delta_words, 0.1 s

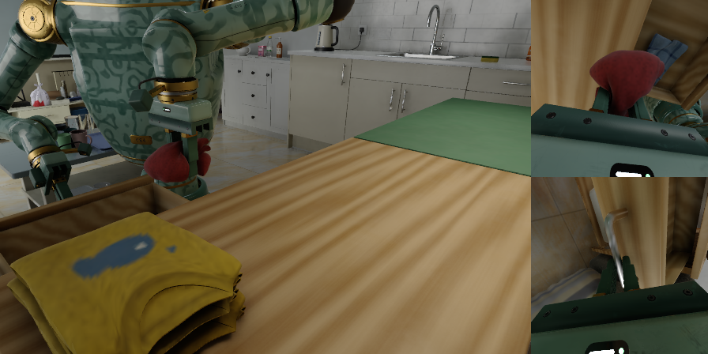R -432 379 709, 52 69 -50, 52 -72 -46, 12. L -141 227 587, 1 100 1, -79 0 62, 26. Base. Camera 1083, 0 38 92, 100 -1 0

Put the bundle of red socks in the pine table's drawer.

R up 1 close 12 L left 4 near 1 tipaway 0 close 8 B500500500
